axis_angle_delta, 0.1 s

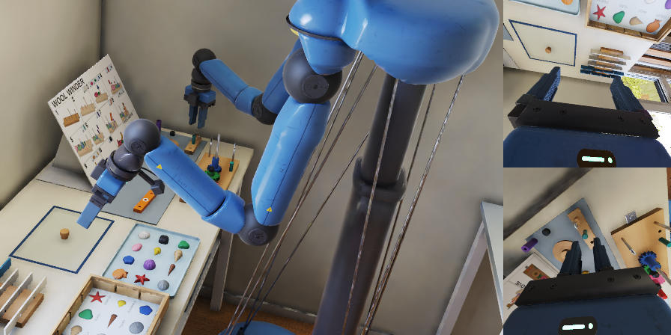R 458 -505 103, 0 0 -100, -94 35 0, 25. L 482 285 248, 43 0 -90, 0 100 0, 94. Base. Camera 31 1371 1071, 10 -86 -50, -97 -20 15

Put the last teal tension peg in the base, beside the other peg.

right position: 0.3 -0.2 -2.2; rotation: -0.13 -0.05 0.99 0.5
left position: 0.0 0.0 0.0
base: 0.0 0.0 0.0
